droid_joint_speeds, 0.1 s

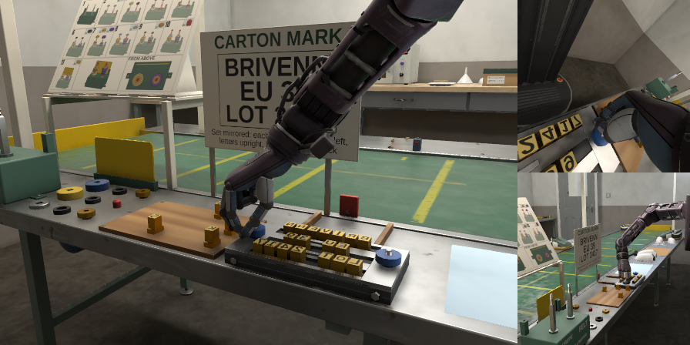R joints 88 38 -126 93 -44 45 85, 406 -96 27, -1 1 -100, -46 89 1, 0, tips 23 43 99, 19 47 104, 7 50 104, -8 36 47, -18 35 42. Torso joints 644. Base. Camera -54 -371 242, 84 48 -24, 49 -87 -1

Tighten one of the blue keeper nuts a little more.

[0.17, 0.08, -0.05, 0.24, -0.05, -0.04, 0.16, 0.99, -0.030, -0.149, 0.048, 0.010, 0.115, 0.027, 0.005, 0.102, 0.030, 0.001, 0.001, 0.025, 0.005, -0.015, 0.021, 0.000, 0.000, 0.000, 0.00]
